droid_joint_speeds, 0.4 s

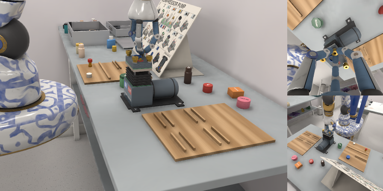R joints 17 9 27 113 -5 59 75, 439 50 164, 0 0 -100, 46 -89 0, 11, tips 0 -14 147, 12 6 146, -11 7 146. Torso joints 541. Base. Camera 167 -825 406, 28 87 -40, 96 -29 3

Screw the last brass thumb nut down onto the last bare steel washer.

[-0.05, 0.00, -0.05, 0.00, -0.01, 0.00, 2.18, 1.00, 0.000, 0.000, 0.000, 0.000, 0.000, 0.000, -0.002, -0.003, 0.000, 0.002, 0.000, 0.000, 0.000]
